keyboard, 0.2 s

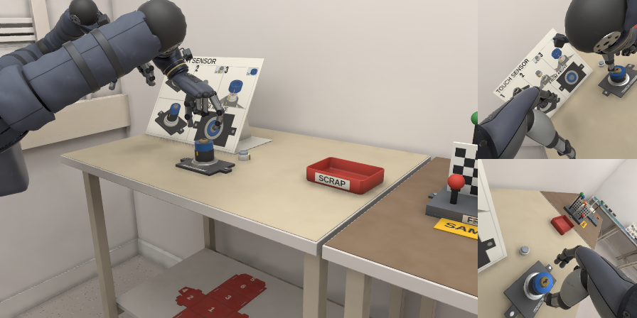R -100 239 1071, 0 100 0, 91 0 -41, 61, tips 15 9 125, 24 85 125, 6 85 125, -10 40 66, -21 39 60. L -307 147 1199, 0 100 0, -82 0 -57, 96, tips 15 12 123, 21 -106 124, 4 -106 125, -13 -107 122, -28 -104 102. Base. Camera 1209, -1 30 95, 100 3 0

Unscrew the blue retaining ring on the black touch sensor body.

R> f20 w1 x5 thumb 0 3 0 index 0 -4 0 middle 0 -4 -1
